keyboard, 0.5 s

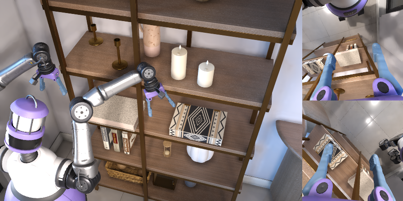R 26 1080 1026, 32 93 -20, -93 26 -27, 100. L -471 1002 1083, 0 100 0, -96 0 29, 100. Camera 2354, -1 71 71, 100 2 0

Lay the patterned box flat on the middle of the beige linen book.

R> d127 f70 s4 k23 q23 l9
